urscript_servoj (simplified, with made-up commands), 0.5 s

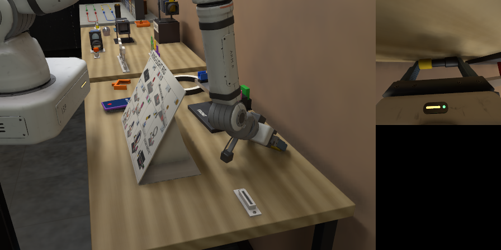R joints 1 67 105 -52 -47 8, 651 122 734, 54 58 -61, -73 68 0, 93. Torso joints 543. Base. Camera 461 -764 1220, -3 90 -44, 100 2 -2
servoj([0.0134, 1.1743, 1.8342, -0.9156, -0.8275, 0.1321])
rq_move(40)
set_torso([0.543])
set_base([0.000, 0.000, 0.0000])

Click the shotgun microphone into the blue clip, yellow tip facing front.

servoj([0.0320, 1.1431, 1.8767, -0.9274, -0.8369, 0.1223])
rq_move(65)
set_base([0.000, 0.000, 0.0001])
